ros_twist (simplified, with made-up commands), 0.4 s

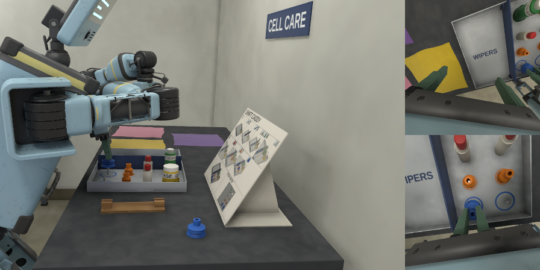R 282 98 80, 20 -7 -98, -28 -96 1, 16. L 469 268 207, 0 -1 -100, -77 -64 1, 110. Base. Camera -8 -1172 462, 45 86 -22, 89 -45 5

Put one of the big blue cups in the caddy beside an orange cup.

right_twist: {linear: {x: 0.000, y: 0.000, z: -0.015}, angular: {x: 0.00, y: 0.00, z: 0.00}}
right_gripper: {position: 0.016}
left_twist: {linear: {x: 0.000, y: 0.000, z: 0.000}, angular: {x: 0.00, y: 0.00, z: 0.00}}
left_gripper: {position: 0.110}
cmd_vel: {linear: {x: 0.000, y: 0.000}, angular: {z: 0.000}}
